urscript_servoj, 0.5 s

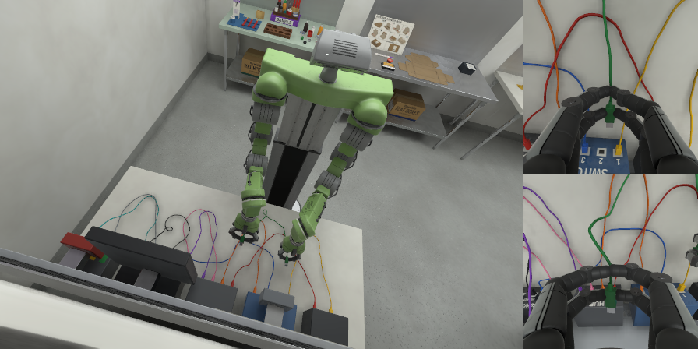R joints -8 -9 74 62 107 161 26, 531 -147 169, 17 -1 -99, 2 100 -1, 0, tips 18 -6 129, 18 4 131, -18 11 129, -18 -13 129. L joints -19 -10 72 48 129 133 63, 520 60 76, 9 1 -100, -8 100 0, 0, tips 19 3 145, 18 -6 147, -18 -12 146, -18 11 146. Torso joints 730. Base. Camera 893 -119 1124, -59 -2 -81, -23 96 14
servoj([-0.1311, -0.1487, 1.2910, 1.0739, 1.8612, 2.8044, 0.4544]) # right
rq_move(255) # right
set_thumb([0.018, -0.006, 0.129]) # right
set_index([0.018, 0.004, 0.131]) # right
set_middle([-0.018, 0.011, 0.129]) # right
set_ring([-0.018, -0.013, 0.129]) # right
servoj([-0.3234, -0.1732, 1.2638, 0.8366, 2.2482, 2.3227, 1.1043]) # left
rq_move(255) # left
set_thumb([0.019, 0.003, 0.145]) # left
set_index([0.018, -0.006, 0.147]) # left
set_middle([-0.018, -0.012, 0.146]) # left
set_ring([-0.018, 0.011, 0.146]) # left
set_torso([0.730])
set_base([0.000, 0.000, 0.0000])

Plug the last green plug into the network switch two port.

servoj([-0.1401, -0.0903, 1.2602, 1.0003, 1.8668, 2.8150, 0.4478]) # right
set_thumb([0.018, 0.015, 0.111]) # right
set_index([0.018, -0.029, 0.097]) # right
set_middle([-0.018, -0.020, 0.102]) # right
set_ring([-0.018, 0.020, 0.102]) # right
servoj([-0.3166, -0.1714, 1.2698, 0.8315, 2.2596, 2.3084, 1.0349]) # left
set_thumb([0.019, -0.033, 0.116]) # left
set_index([0.018, 0.045, 0.097]) # left
set_middle([-0.018, 0.038, 0.102]) # left
set_ring([-0.018, -0.040, 0.101]) # left
set_base([0.000, 0.000, -0.0002])
